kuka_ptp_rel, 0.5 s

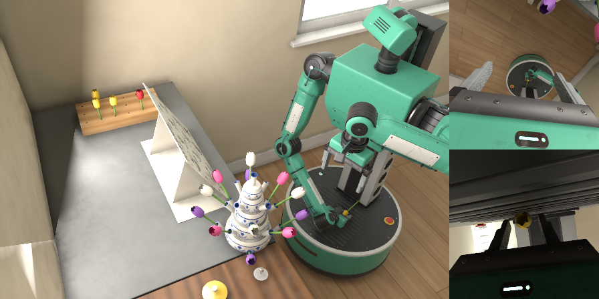R joints 17 5 -92 61 82 -80 58, 56 41 292, -88 4 -48, -4 -100 0, 50. L joints 116 40 -89 100 -67 103 -117, 541 180 1019, 1 -1 -100, 0 -100 1, 110. Torso joints 432. Base. Camera 1333 520 1862, -50 -53 -69, -74 68 2

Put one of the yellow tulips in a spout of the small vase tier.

R: PTP_REL {A1 -0.32, A2 -0.20, A3 -0.04, A4 -0.51, A5 -0.16, A6 0.23, A7 -0.27}
